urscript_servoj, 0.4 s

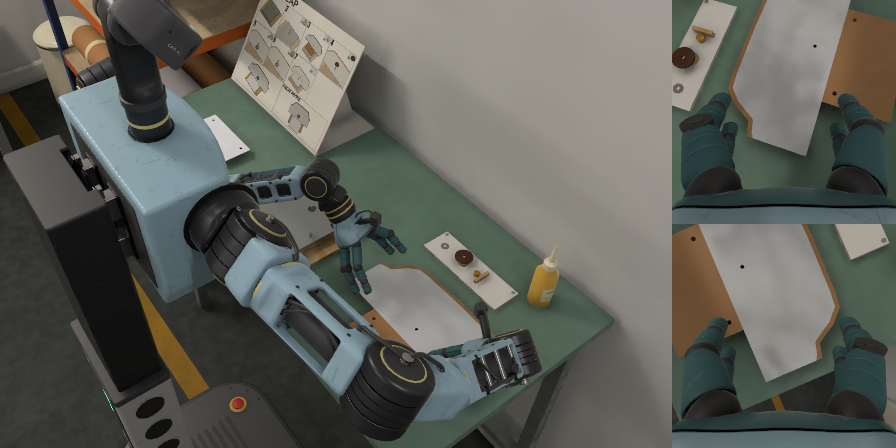R joints 46 89 -77 94 125 -49 5, 403 -404 910, 20 49 -85, 92 -38 0, 112, tips 19 -66 131, 19 66 131, -19 66 131, -19 -66 131. L joints 10 -2 -43 100 23 -72 63, 398 -138 913, 21 -61 -77, -95 -31 -1, 111, tips 19 64 131, 19 -64 131, -19 -64 131, -19 64 131. Torso joints 790. Base. Camera -197 -825 2004, 40 56 -73, 81 -58 0
servoj([0.7980, 1.5527, -1.3524, 1.6451, 2.1763, -0.8481, 0.0953]) # right
rq_move(0) # right
set_thumb([0.019, -0.066, 0.131]) # right
set_index([0.019, 0.066, 0.131]) # right
set_middle([-0.019, 0.066, 0.131]) # right
set_ring([-0.019, -0.066, 0.131]) # right
servoj([0.1751, -0.0386, -0.7581, 1.7405, 0.3977, -1.2601, 1.1004]) # left
rq_move(1) # left
set_thumb([0.019, 0.064, 0.131]) # left
set_index([0.019, -0.064, 0.131]) # left
set_middle([-0.019, -0.064, 0.131]) # left
set_ring([-0.019, 0.064, 0.131]) # left
set_torso([0.790])
set_base([0.000, 0.000, 0.0000])

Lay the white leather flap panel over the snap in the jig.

servoj([0.7563, 1.4681, -1.3753, 1.5666, 2.1857, -0.7934, 0.0492]) # right
rq_move(2) # right
set_thumb([0.019, -0.061, 0.131]) # right
set_index([0.019, 0.061, 0.131]) # right
set_middle([-0.019, 0.060, 0.131]) # right
set_ring([-0.019, -0.060, 0.131]) # right
servoj([0.1766, -0.0512, -0.7545, 1.6314, 0.4189, -1.1745, 1.0596]) # left
rq_move(0) # left
set_base([0.000, 0.000, -0.0002])
